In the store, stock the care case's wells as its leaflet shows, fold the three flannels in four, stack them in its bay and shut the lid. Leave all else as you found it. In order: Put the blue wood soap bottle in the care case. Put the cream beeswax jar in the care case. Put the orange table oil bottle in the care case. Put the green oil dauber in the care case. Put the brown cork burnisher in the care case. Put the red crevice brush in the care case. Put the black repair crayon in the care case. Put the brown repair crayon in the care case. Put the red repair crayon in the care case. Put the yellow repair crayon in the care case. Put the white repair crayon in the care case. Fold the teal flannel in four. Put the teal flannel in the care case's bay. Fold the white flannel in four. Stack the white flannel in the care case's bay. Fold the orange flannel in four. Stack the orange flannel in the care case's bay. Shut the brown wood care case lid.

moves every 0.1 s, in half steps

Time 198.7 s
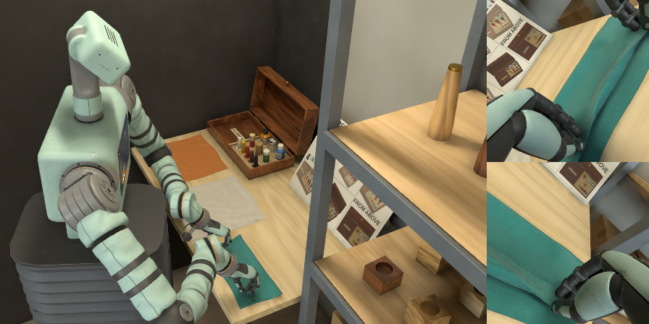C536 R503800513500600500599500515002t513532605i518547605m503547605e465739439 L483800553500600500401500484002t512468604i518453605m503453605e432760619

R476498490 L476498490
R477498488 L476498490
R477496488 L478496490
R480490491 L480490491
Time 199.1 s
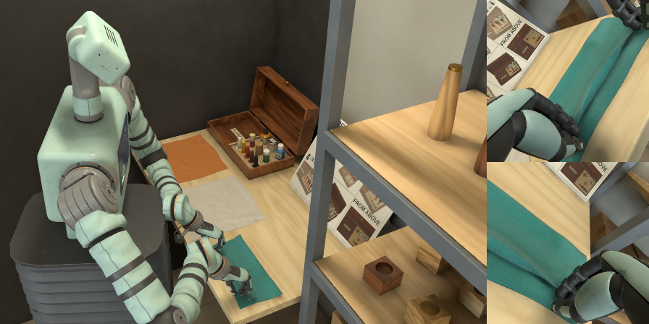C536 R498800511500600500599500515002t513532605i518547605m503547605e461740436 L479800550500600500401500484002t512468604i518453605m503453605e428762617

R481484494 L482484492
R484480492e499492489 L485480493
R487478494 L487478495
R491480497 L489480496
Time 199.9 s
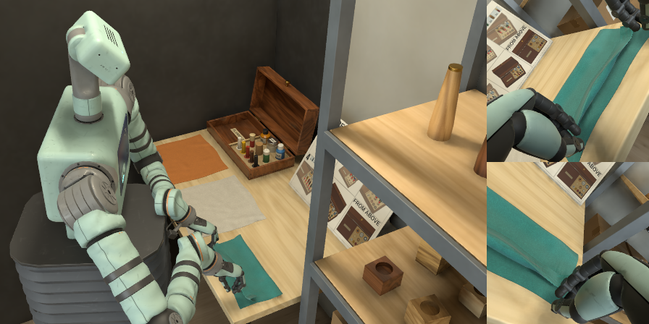C536 R494794509500600500599500515002t513532605i518547605m503547605e460738432 L474794548500600500401500484002t512468604i518453605m503453605e425763613

hold
hold
hold
R502496505500494500500t500494500i500505500m500506500 L504496501t500506500i500494500m500494500
R508494509500488500500t500489500i500511500m500511500 L511494504t500512500i500488500m500489500
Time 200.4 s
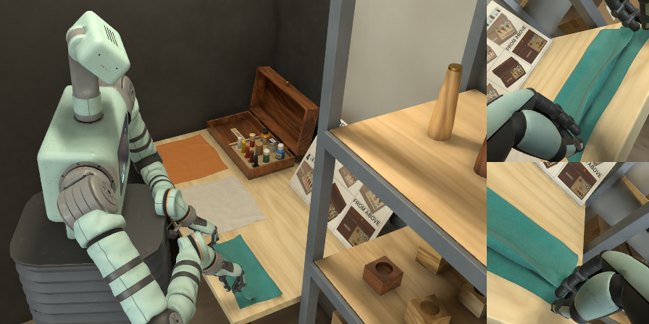C536 R494793509500600500599500517004t513531605i518548605m503548605e460737432 L475794548500600500401500484004t512469604i518453605m503452605e425763613

R511494510500482500500t500489500i500511500m500511500 L518492504500502500500
R513494513500478500500 L521490505
R514492515500476500500 L525492506
R516492516500476500500 L525494506
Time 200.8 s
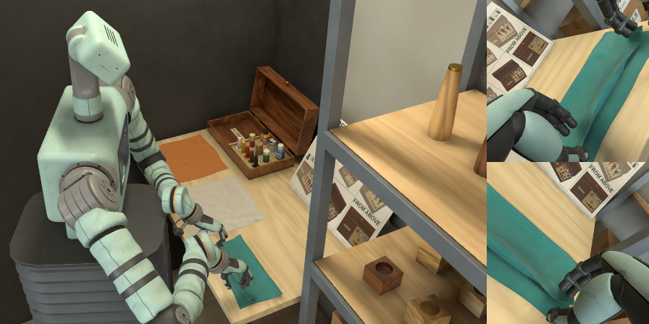C536 R497793512500600500595500532025t513521605i518558605m503558605e465733432 L480792549500600500401500485025t512480604i518442605m503442605e428763614

R516492516501476498500e527474503 L525496506
R516494516501476498500 L525498506
R517498518500474500500 L526502505e525490506
R519502519500474500500 L526504505
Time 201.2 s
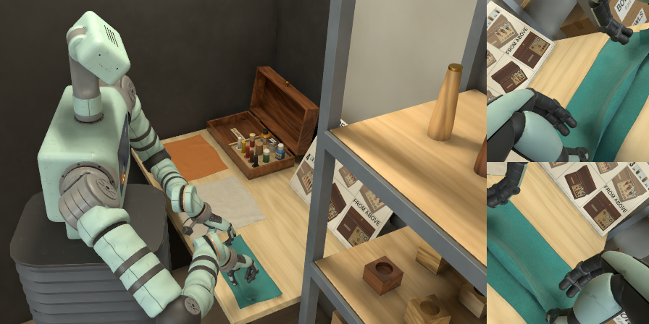C536 R502792516500600500587500550025t513521605i518558605m503559605e470728433 L486793550500600500401500485026t512480604i518441605m503442605e433761614

R520506522500476500500 L524508504
R519510524502476501500 L524510504
R518510523502478501500 L520510503
R517510518500482500500 L516508501
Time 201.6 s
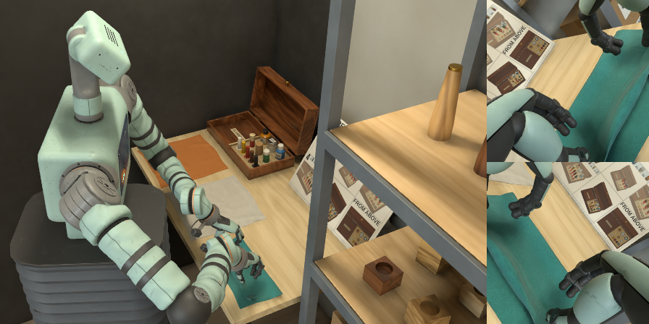C536 R506795520500600500576500565025t513521605i518558605m503559605e475725437 L492795551500600500401500485026t512480604i518441605m503442605e436760615

R512508515500486500500 L512506502
R507504511500490500500 L508502501
R502502505 L504500501
hold
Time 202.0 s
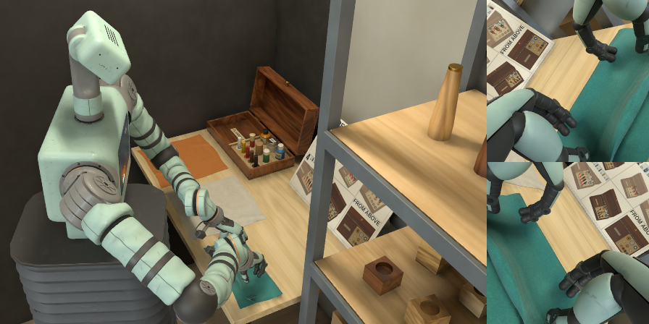C536 R509797523500600500571500570025t513521605i518558605m503559605e477724439 L494797551500600500401500485026t512480604i518441605m503442605e438759615

R497496501
hold
hold
R497500501 L498500499
R497504501 L498504499
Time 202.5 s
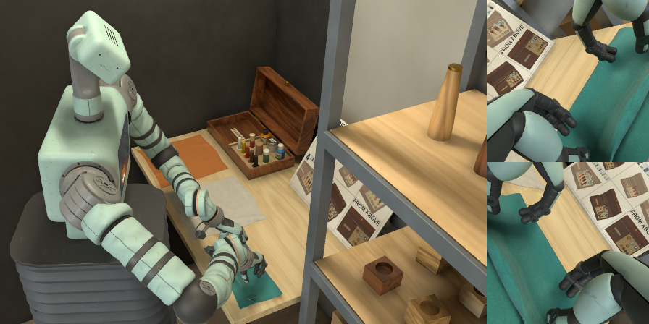C536 R508797523500600500571500570025t513521605i518558605m503559605e477724439 L494797551500600500401500485026t512480604i518441605m503442605e438759615

R496506499 L498506499
R496508499 L496508501
R496508501 L496508501
R496508501 L497508501
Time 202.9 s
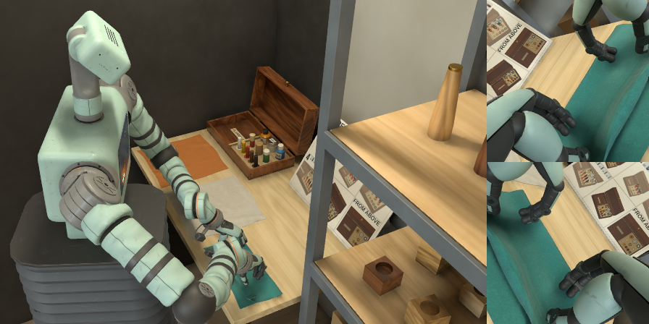C536 R508799523500600500571500570025t513521605i518558605m503559605e476726440 L494799551500600500401500485026t512480604i518441605m503442605e438759615

R498508499 L498508499
R498506499 L498508499e508498503
R497504501 L498504499e508498503
L497502501e502498501
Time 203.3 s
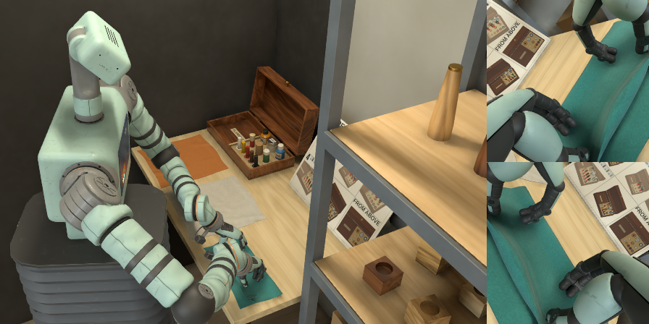C536 R508801523500600500571500570025t513521605i518558605m503559605e476727440 L494801551500600500401500485026t512480604i518441605m503442605e438759615

Le500498500
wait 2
R498498499
hold
R498500499 L498500499
L498502499
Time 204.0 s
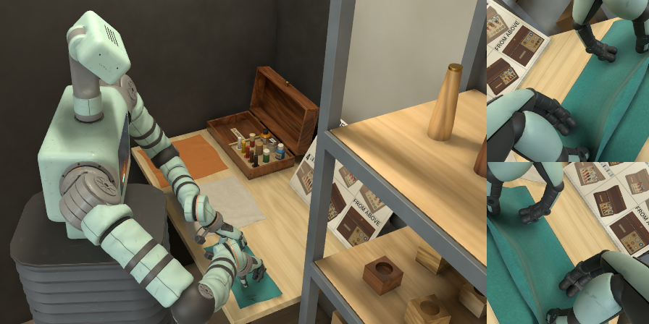C536 R508802522500600500571500570025t513521605i518558605m503559605e476727440 L493802551500600500401500485026t512480604i518441605m503442605e438759615

R497500501
L499500502
R498500499t500499500 L499502502
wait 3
Rt501494500i500504500m500504500 L497500501t501505500i500495500m500495500
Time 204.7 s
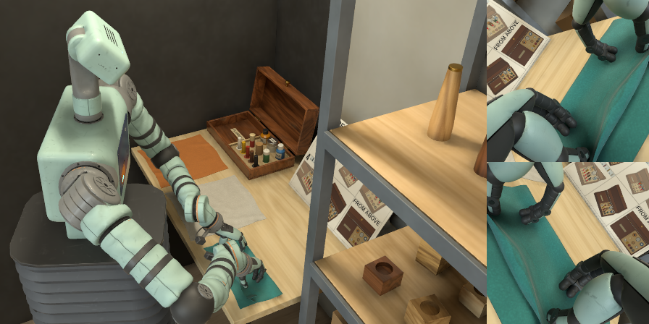C536 R508802522500600500571500570025t512521604i518559605m503559605e476727440 L494802551500600500401500485026t512480604i518441605m503442605e438759615

R496500499t501486500i500510500m500510500 L494500500t501512500i500489500m500489500
R495500496t501478499i500515500m500515500 L492502499t501521500i500485500m500484500
R493498496t500472498i500518500m500518500 L492500499t500528499i500482500m500480500
R493500496t500470496i500517500m500521499 L492500499t500531497i500482500m500478499
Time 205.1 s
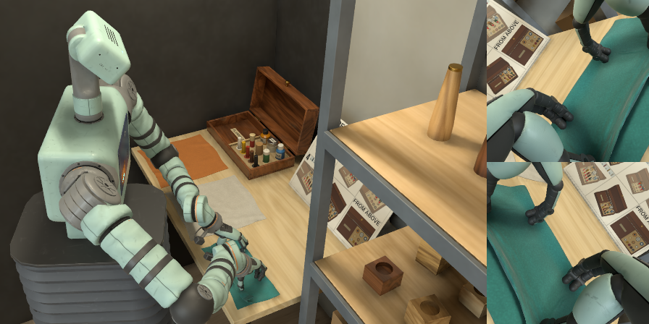C536 R507802522500600500571500570056t514504604i518573606m503572605e475728440 L493802551500600500401500485054t514494605i518427605m503427605e438759615

R493500496t499476495m500519499 L492500499t499526495i500489500m500481498
R493498496t499496500m500515499 L492500499t500516495i500496500m500485498
R495498496t499507503i500502500m500509499 L492500499t499496501
R495498496t500511504i500501500m500502500 L492500499t499490503m500503501
